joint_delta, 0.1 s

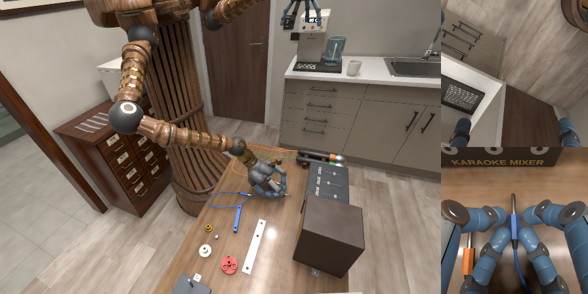R joints 53 73 -122 98 20 -38 -153, 781 -237 24, 64 17 -75, -34 -81 -47, 21, tips 0 -27 179, 27 0 179, 7 13 176, -13 -6 176. L joints -16 108 74 113 -112 -97 -10, 469 568 528, 0 0 -100, 0 -100 0, 195, tips 0 110 179, 110 0 179, 0 -110 179, -110 0 179. Torso joints 420. Base. Camera 985 -786 754, -53 56 -63, 77 62 -10

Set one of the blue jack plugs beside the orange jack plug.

R497496500492496503502485t500500500i500500500m492488493r511508493 L500499501500501500500500 T501
